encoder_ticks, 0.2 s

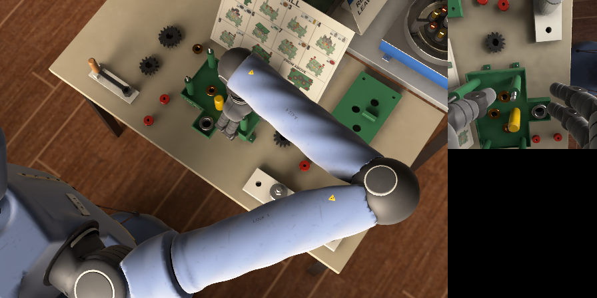R joints 112 40 -117 127 -70 5 2, 607 -176 993, 0 1 -100, -99 14 0, 74, tips 0 -49 177, 15 48 178, -15 48 178. Torso joints 738. Base. Camera 196 -504 2509, 19 20 -96, 59 -81 -5
3318,2498,717,3489,1256,2110,2071,74,0,-49,177,15,48,178,-15,48,178,738,0,0,2048

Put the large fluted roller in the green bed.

3328,2561,694,3506,1247,2102,2005,75,0,-49,176,15,48,178,-15,48,178,739,0,0,2048
